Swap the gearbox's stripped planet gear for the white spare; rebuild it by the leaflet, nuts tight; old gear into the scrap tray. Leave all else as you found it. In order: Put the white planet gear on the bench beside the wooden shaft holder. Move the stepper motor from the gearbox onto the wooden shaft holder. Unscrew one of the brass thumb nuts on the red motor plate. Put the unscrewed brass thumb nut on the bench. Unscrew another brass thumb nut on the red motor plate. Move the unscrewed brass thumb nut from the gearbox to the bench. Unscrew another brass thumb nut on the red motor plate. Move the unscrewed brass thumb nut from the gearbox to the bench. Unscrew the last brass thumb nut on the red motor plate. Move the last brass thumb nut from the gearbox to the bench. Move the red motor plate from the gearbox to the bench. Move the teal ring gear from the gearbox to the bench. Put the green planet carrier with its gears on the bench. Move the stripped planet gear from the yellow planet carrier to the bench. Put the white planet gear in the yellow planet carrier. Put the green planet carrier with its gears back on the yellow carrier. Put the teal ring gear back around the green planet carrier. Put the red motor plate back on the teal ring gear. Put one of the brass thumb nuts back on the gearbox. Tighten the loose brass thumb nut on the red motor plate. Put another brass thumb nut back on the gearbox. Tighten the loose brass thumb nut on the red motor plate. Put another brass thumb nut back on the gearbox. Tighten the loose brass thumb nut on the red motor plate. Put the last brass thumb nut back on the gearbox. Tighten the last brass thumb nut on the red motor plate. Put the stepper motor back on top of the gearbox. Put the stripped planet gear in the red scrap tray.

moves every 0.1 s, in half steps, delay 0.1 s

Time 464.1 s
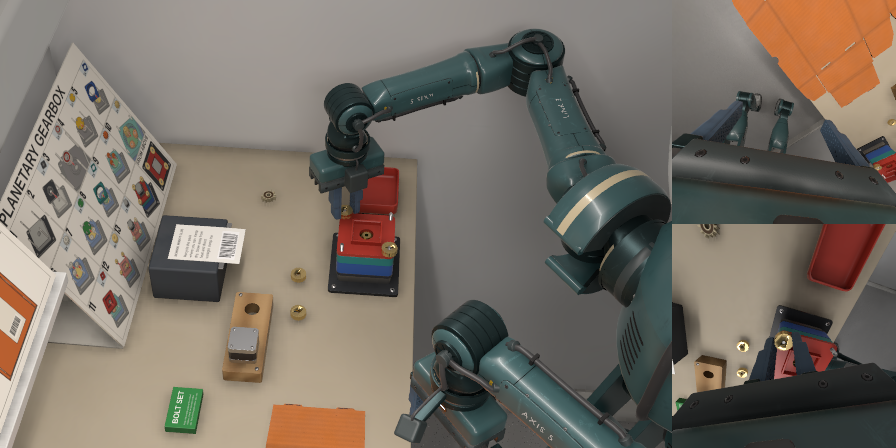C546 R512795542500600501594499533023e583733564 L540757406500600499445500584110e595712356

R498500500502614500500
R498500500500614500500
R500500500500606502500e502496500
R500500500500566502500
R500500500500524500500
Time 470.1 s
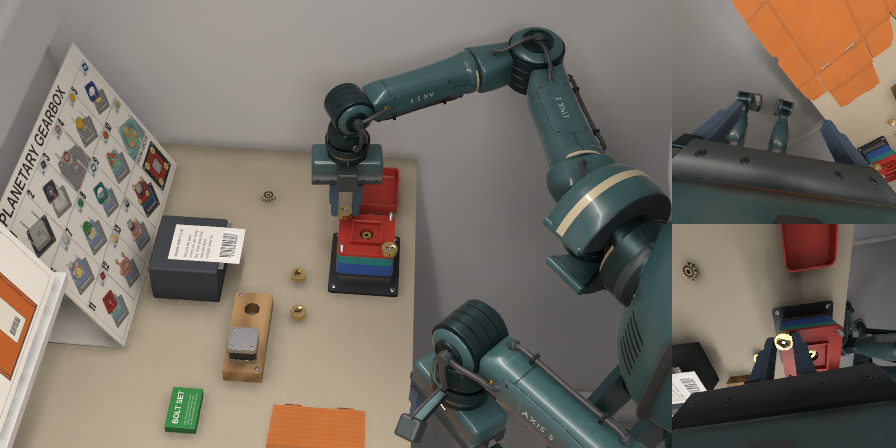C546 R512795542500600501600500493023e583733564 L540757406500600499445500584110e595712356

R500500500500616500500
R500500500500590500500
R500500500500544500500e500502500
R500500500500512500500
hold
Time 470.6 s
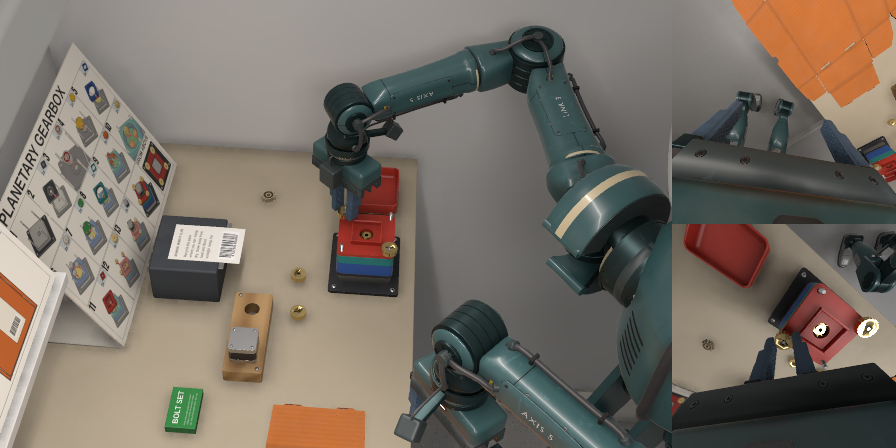C546 R512795542500600501570500428023e583732564 L540757406500600499445500584110e595712356

hold
R500500500500500500510
hold
hold
hold
R500500500500474500500
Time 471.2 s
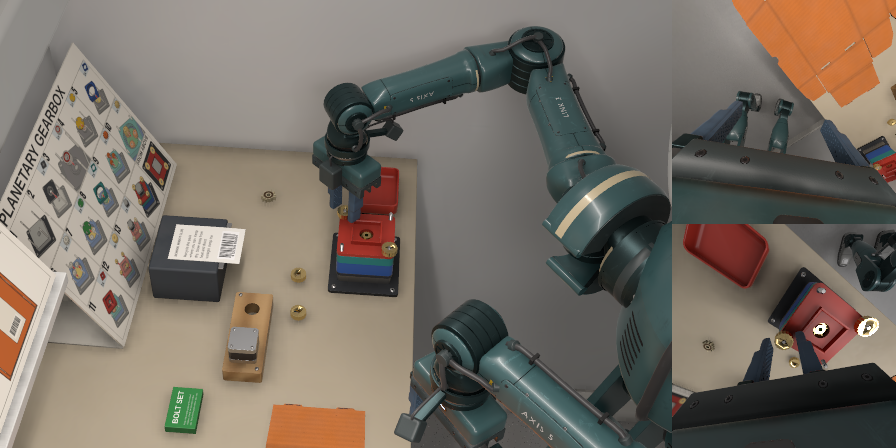C546 R512795542500600501569500428033e583732564 L540757406500600499445500584110e595712356

R500500500500430500500
R500500500500398500500e498504500
R500500500500388500500
R500500500500386500500e498506500
R500500500500386500500
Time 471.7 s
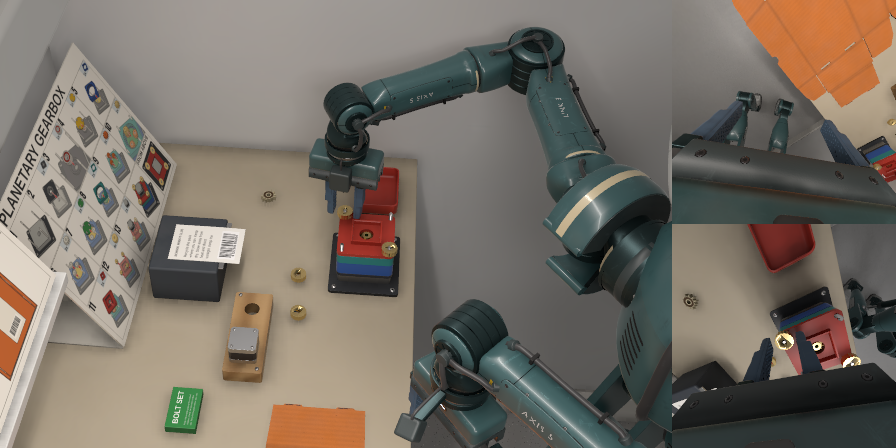C546 R512795542500600501599500484033e583733564 L540757406500600499446500584110e595712356

R500500500500386500500
R500500500500386500500e504504502
R500500500500386500500
R500500500500386500500e504506502
R500500500500386500500
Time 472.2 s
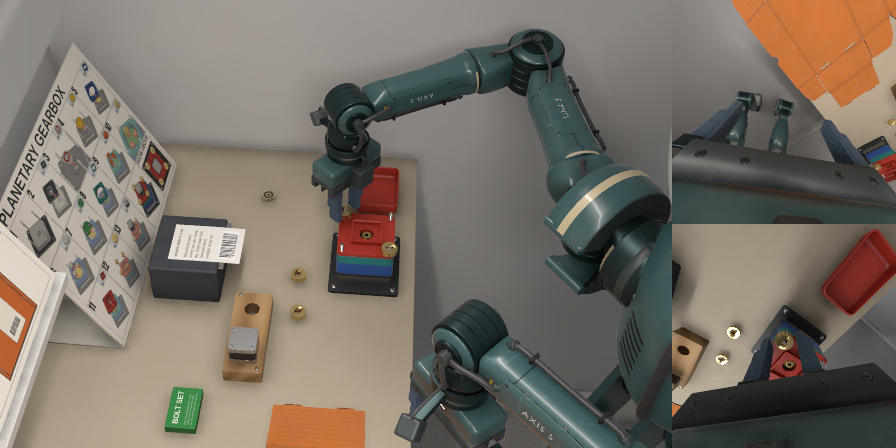C546 R512795542500600501562499579033e583733564 L540757406500600499445500584110e595712356

R500500500500386500500
R500500500500386500500e498508500
R500500500500386500500
R500500500500388500500
R500500502500388498500e498502500
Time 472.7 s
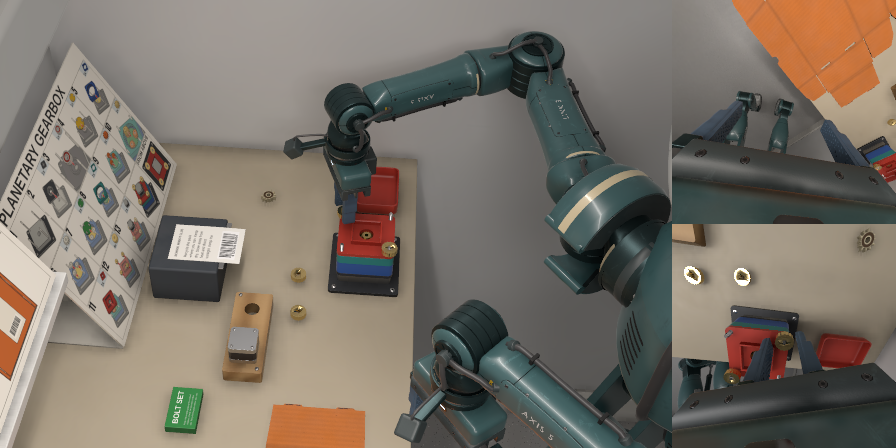C546 R512795542500600501461499592033e583735565 L540757406500600499445500584110e595712356

R500500502500386498500
R500500500500386500500e500504500
R500500500500386500500
R500500500500386500500e498508500
R500500500500386500500
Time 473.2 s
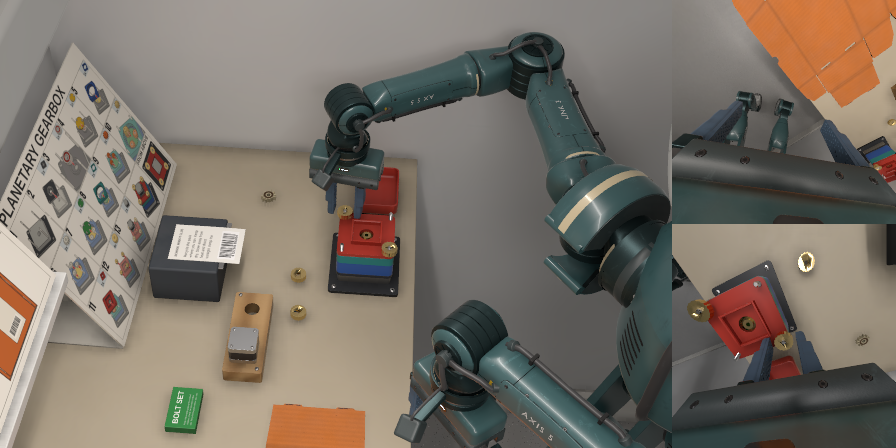C546 R512795542500600501401500512033e583735565 L540757406500600499445500584110e595712356

R500500500500386500500
R500500500500386498500e498504500
R500500500500386498500
R500500500500386500500
R500500500500386500500e500504500
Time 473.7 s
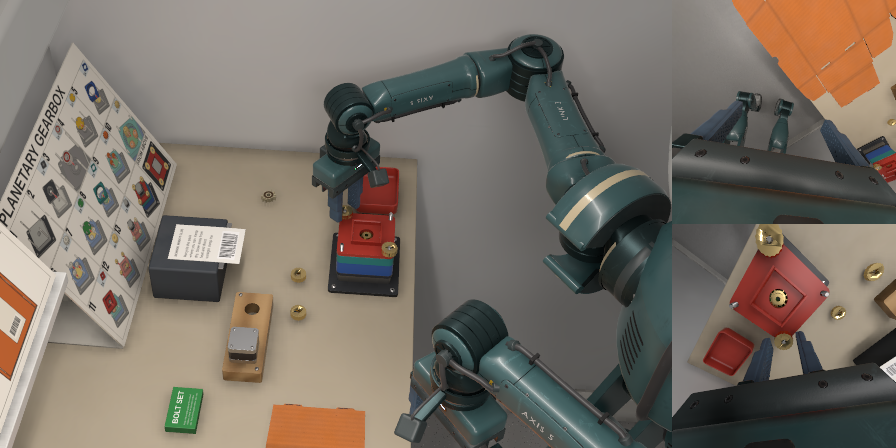C546 R512795542500600501441501419033e583736565 L540757406500600499445500584110e595712356

R500500498500412500480
R500500498500458498500
hold
R500500500500500500500
R500500500500526500500
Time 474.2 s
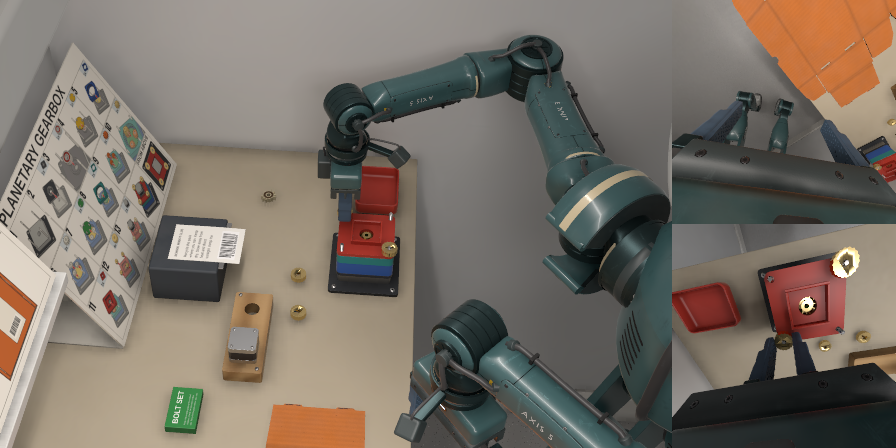C546 R512795542500600501498501400023e583736565 L540757406500600499445500584110e595712356

R500500500500574500500
R500500500500608500500e500498500
R500500500500618500500
R500500500500620502500e500504500
R500500500500620502500
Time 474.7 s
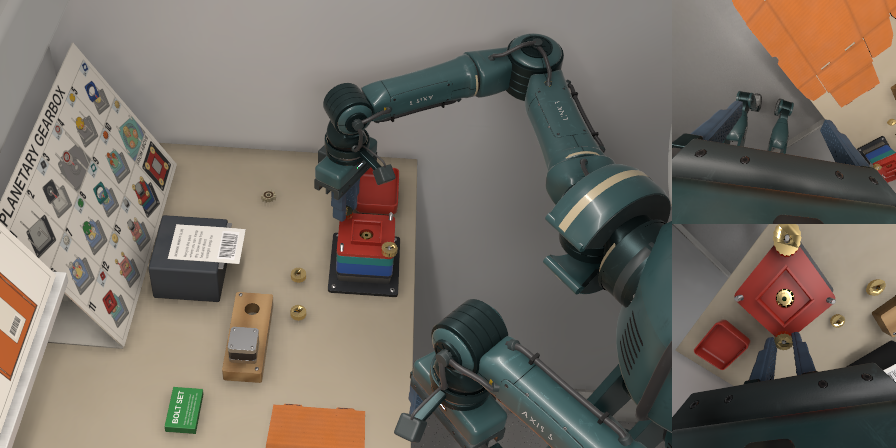C546 R512795542501600501436501424023e583736565 L540757406500600499445500584110e595712356

R500500500500618500500
R500500500500618500500e500498500
R500500500500620500500
R500500500500620500500
R500500500500618500500e502496500
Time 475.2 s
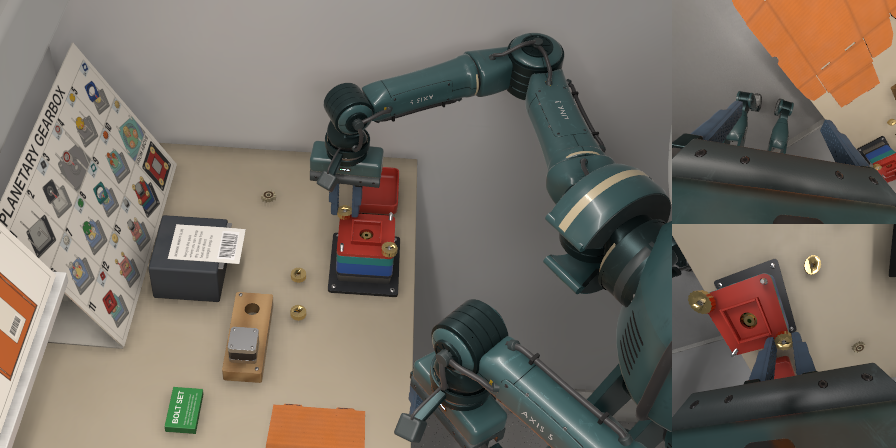C546 R512795542500600501403500524023e583735565 L540757406500600499445500584110e595712356

R500500500502618500500
R500500500502620500500e498504500
R500500500502620500500
R500500500500618502500
R500500500502618502500e502496500
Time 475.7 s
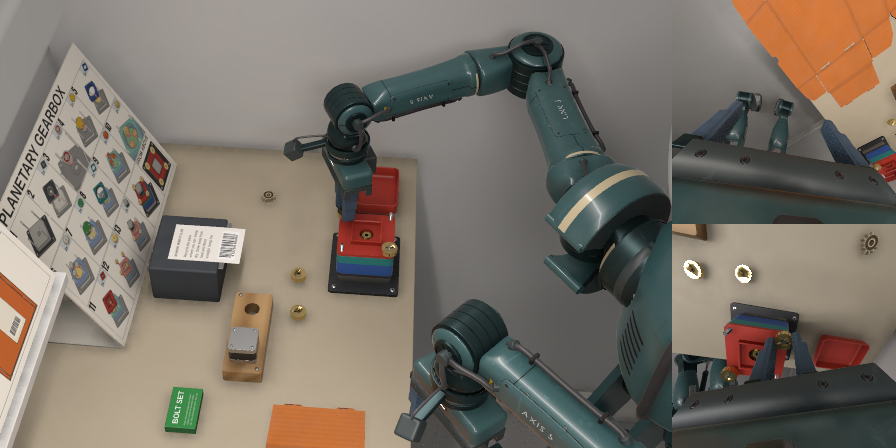C546 R512795542501600501478499597023e583735565 L540757406500600499445500584110e595712356

R500500500502620500500
R500500500500620500500e500500500
R500500500500620500500
R500500500500620500500
R500500500500620500500e500500500
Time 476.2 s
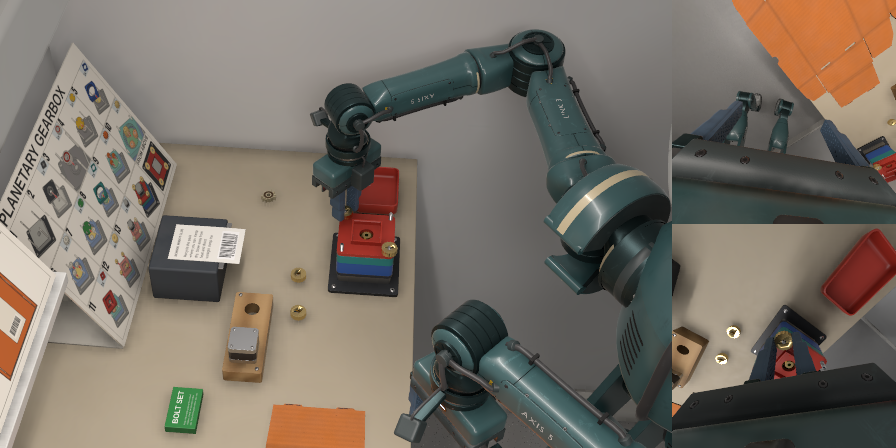C546 R512795542500600501577499564023e584734564 L540757406500600499445500584110e595712356

R500500500500620500500
R500498500500596500500
R500498500500550500500
hold
hold
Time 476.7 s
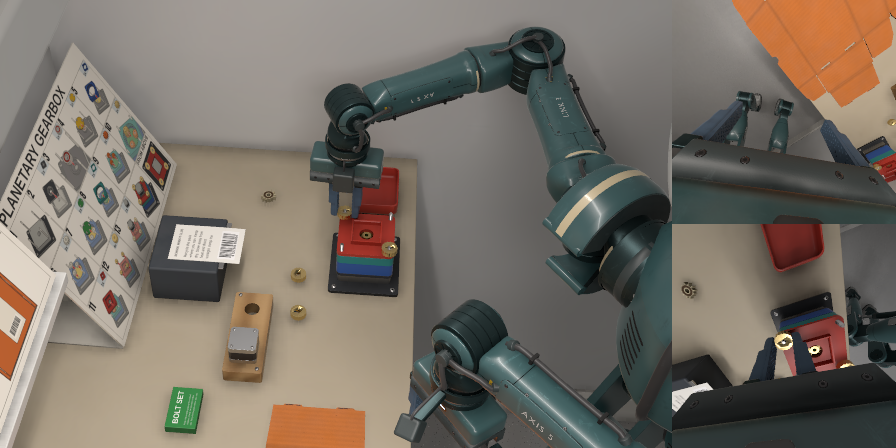C546 R512795542500600501599500484023e583733564 L540757406500600499445500584110e595712356

hold
hold
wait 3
R500496502500502500511
hold
hold
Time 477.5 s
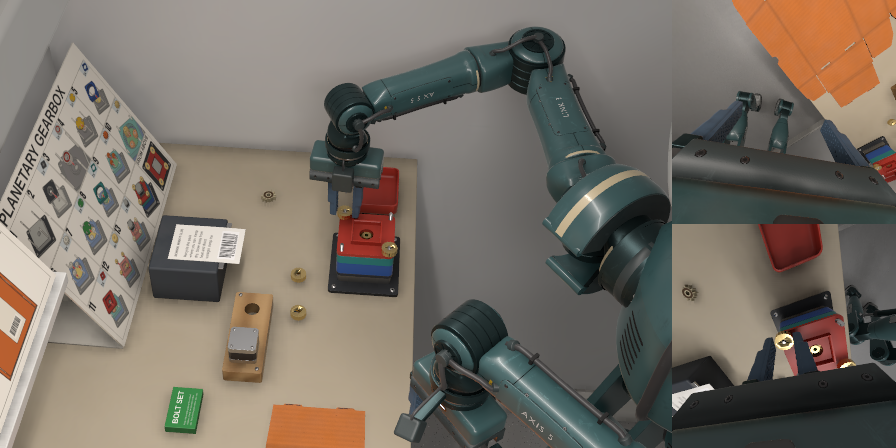C546 R512794542500600501599500483030e583732564 L540757406500600499445500584110e595712356

hold
R498492494500496500500
R495476486500486500500
R486470467500460500500
R473478441500426500500e454516492
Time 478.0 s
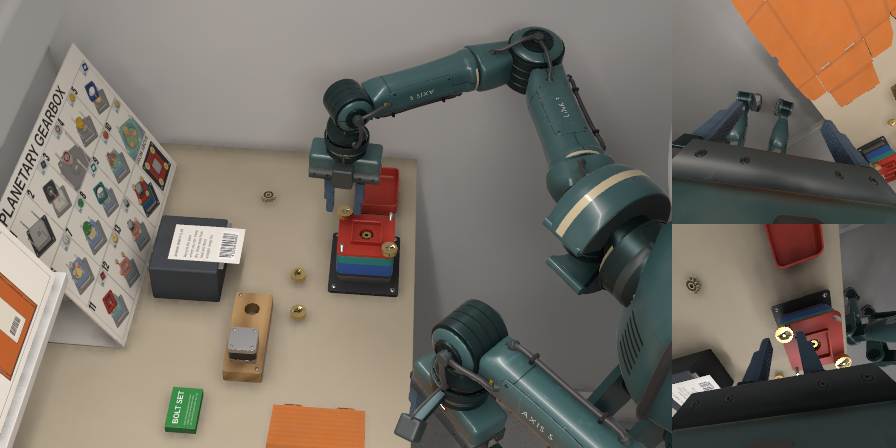C546 R512791540500600501600500490034e583732564 L540757406500600499445500584110e595712356

R462490422500404498500e431522485
R456498412500396500500e421520478
R460518416500398500500e427518475
R464546424500402500500
R467566432500408500500
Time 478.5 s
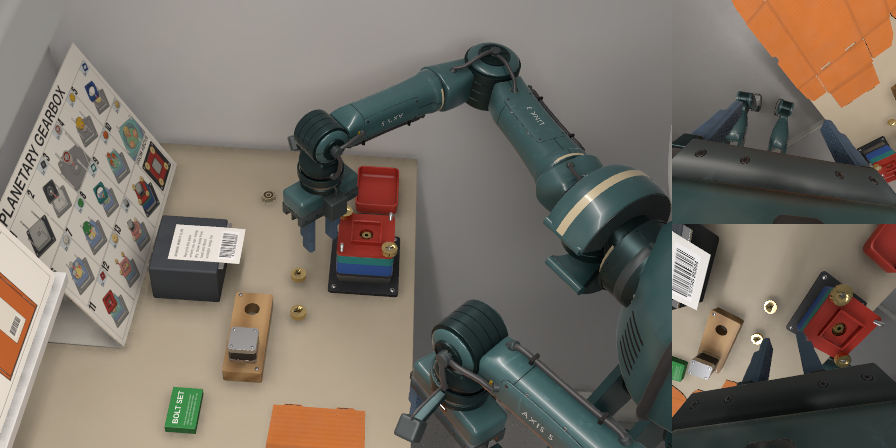C546 R501792519500600501570499572034e566737560 L540757406500600499445500584110e595712356

R467572434500412500500
R473562445500424502500
R482546459498442502500
R489526477498466500500
R494510490500486500500
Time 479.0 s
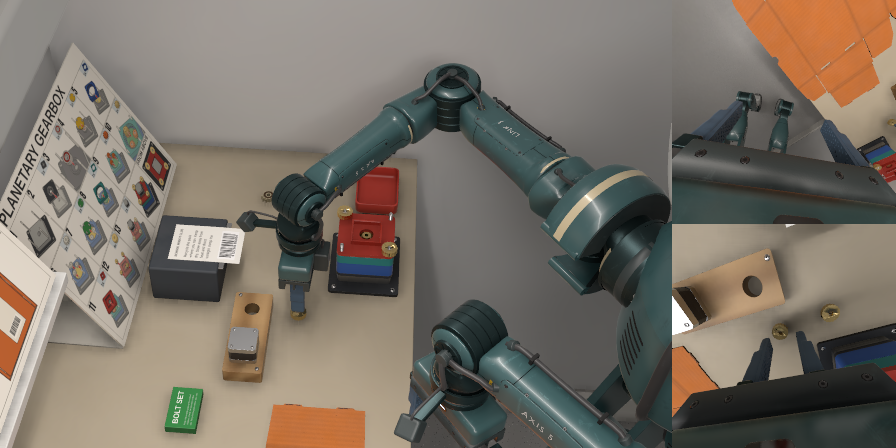C546 R494807504500600501509499600034e552742552 L540757406500600499445500584110e595712356

hold
hold
R502512500
R502526500
R502532500
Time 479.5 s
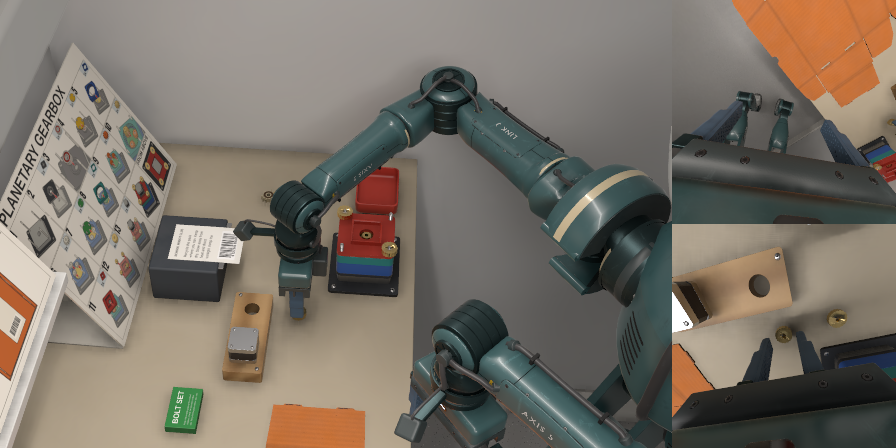C546 R494810504500600501506499600034e550742552 L540757406500600499445500584110e595712356

R500528502
R500516500
R500506500
hold
R500500500500500500479
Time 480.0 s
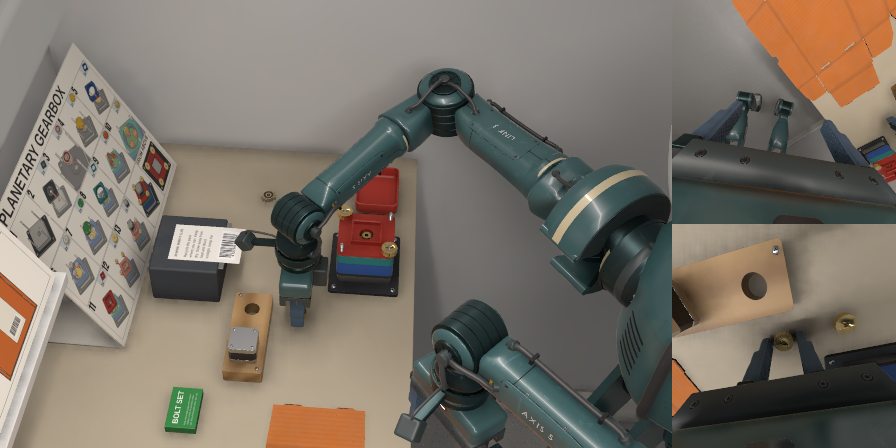C546 R494814504500600501506499600034e550743551 L540757406500600499445500584110e595712356

hold
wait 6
R500502500
hold
hold
R504482504500488500500
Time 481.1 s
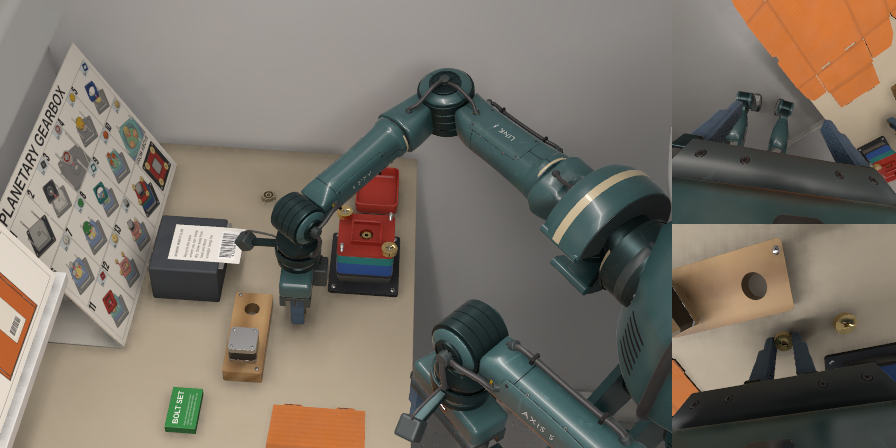C546 R494814504500600501506499600023e550743551 L540757406500600499445500584110e595712356

R508460510500470500500
R519446521500438500500
R529444529500408500500
R534444534498394500500
R536446534500390498500e549486528
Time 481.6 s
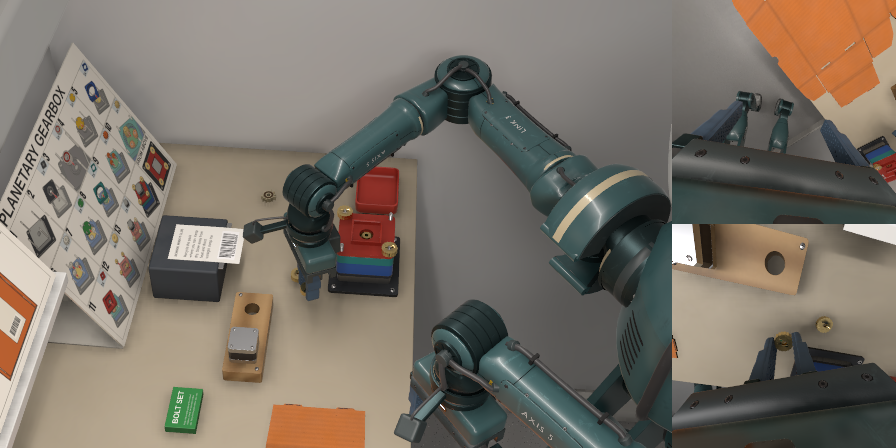C546 R499803509499600501454499589023e556740555 L540757406500600499445500584110e595712356

R536450534500388498500e545494522
R538452536500388498500
R540458540500388500500
R542466544500388500500
R548480550500386498500e565492519
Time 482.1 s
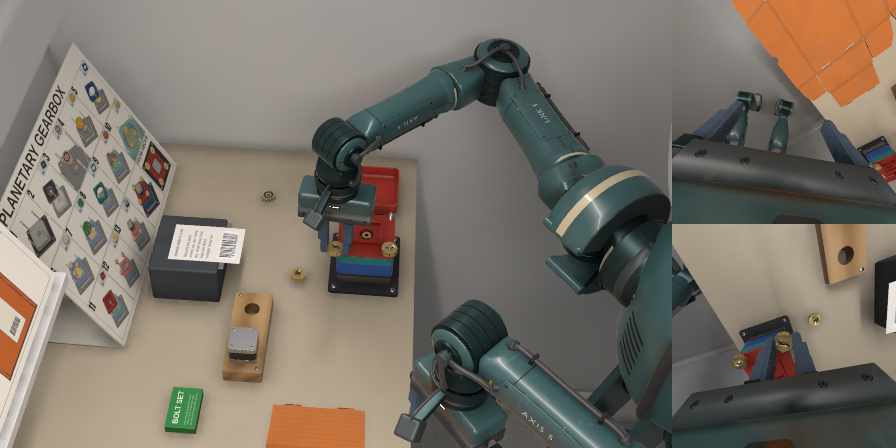C546 R509790519499600501400499506023e570736561 L540757406500600499445500584110e595712356

R553492552500388498500e575494518
R555498555500388500500e579496514
R557500555502388500500
R555504555502388500500
R550506550500394498500e572500503
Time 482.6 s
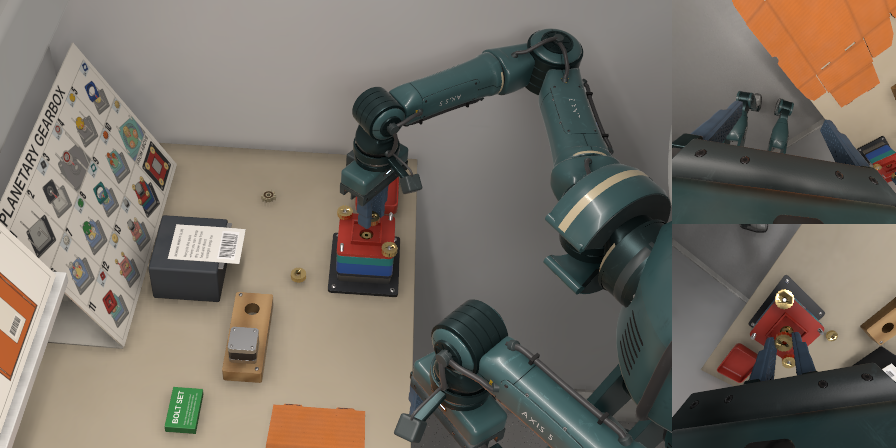C546 R524789533499600501444500417023e590734565 L540757406500600499445500584110e595712356

R538510538500416498500e550508500
R523512523500442498500
R511508512502470500500
R504504504
hold
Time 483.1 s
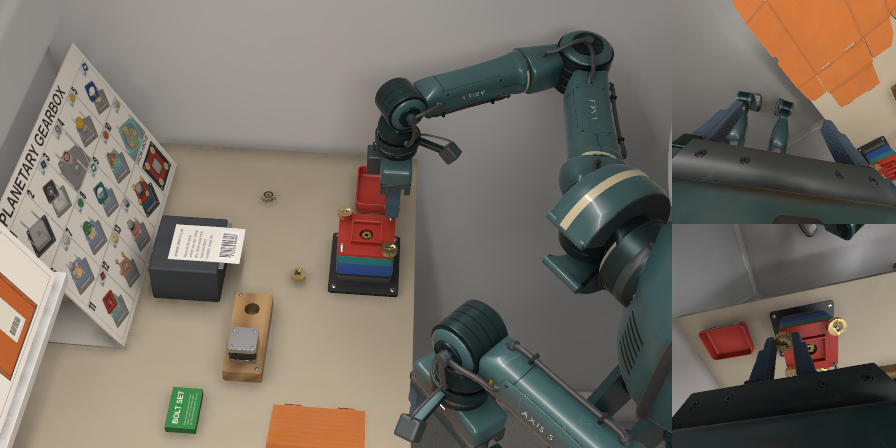C546 R531791540500600501498501400023e602734565 L540757406500600499445500584110e595712356

hold
R498502500500496498500
R496506500500494498500
R498510500500496500500
R500510500
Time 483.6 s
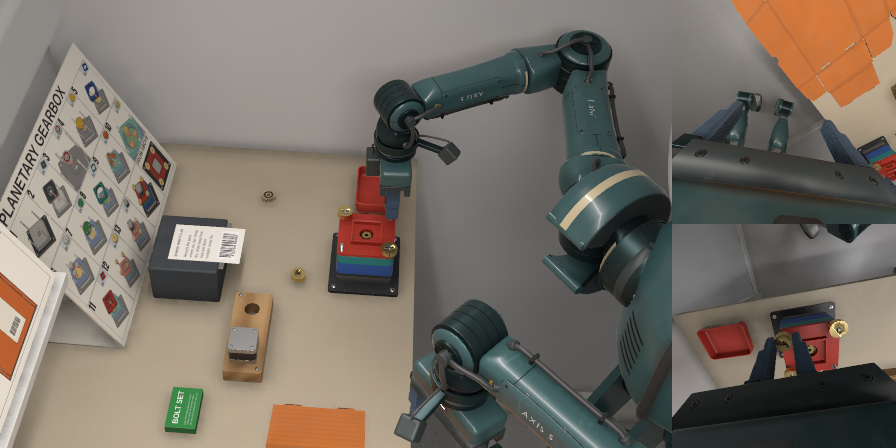C546 R531792541501600501500501400023e601734565 L540757406500600499445500584110e595712356

hold
R500502500
hold
hold
R500506500
R500512500
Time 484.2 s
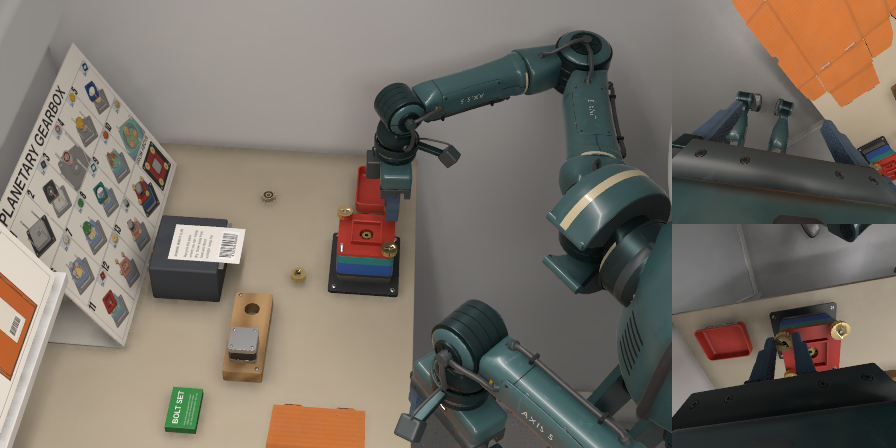C546 R531793540500600501500501400023e602734565 L540757406500600499445500584110e595712356

hold
hold
hold
R500500500500546500500
R500500500500594500500e500498500
